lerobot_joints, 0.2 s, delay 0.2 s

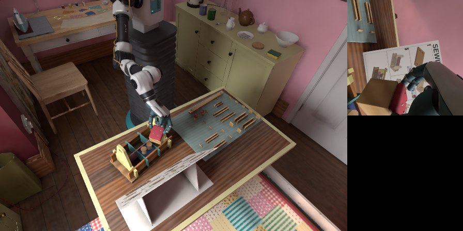R joints 34 34 76 30 -69 -42, 590 -513 232, 16 -42 -89, 91 41 -3, 51, tips 17 13 125, 23 80 127, 4 79 126, -10 40 66, -22 39 60. Torso joints 410. Base. Camera 1019 -919 966, -43 51 -74, 74 67 3
{"j1.pos": 34.3, "j2.pos": 33.6, "j3.pos": 76.1, "j4.pos": 30.1, "j5.pos": -68.9, "j6.pos": -42.2, "grip.pos": 53, "thumb_x.pos": 17.1, "thumb_y.pos": 13.5, "thumb_z.pos": 124.8, "index_x.pos": 22.6, "index_y.pos": 80.2, "index_z.pos": 127.0, "middle_x.pos": 4.2, "middle_y.pos": 79.4, "middle_z.pos": 125.8, "ring_x.pos": -9.7, "ring_y.pos": 40.0, "ring_z.pos": 65.6, "little_x.pos": -21.5, "little_y.pos": 39.1, "little_z.pos": 59.5, "t1.pos": 410.3, "forward.pos": 0.0, "left.pos": 0.0, "turn_left.pos": 0.0}

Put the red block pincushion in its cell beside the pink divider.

{"j1.pos": 21.0, "j2.pos": 46.4, "j3.pos": 87.7, "j4.pos": 27.5, "j5.pos": -65.8, "j6.pos": -21.2, "grip.pos": 38, "thumb_x.pos": 17.3, "thumb_y.pos": 19.2, "thumb_z.pos": 124.4, "index_x.pos": 20.1, "index_y.pos": 71.0, "index_z.pos": 125.1, "middle_x.pos": 4.4, "middle_y.pos": 79.2, "middle_z.pos": 126.1, "ring_x.pos": -9.7, "ring_y.pos": 40.0, "ring_z.pos": 65.7, "little_x.pos": -21.1, "little_y.pos": 39.2, "little_z.pos": 59.5, "t1.pos": 410.3, "forward.pos": 0.0, "left.pos": -0.1, "turn_left.pos": 0.0}
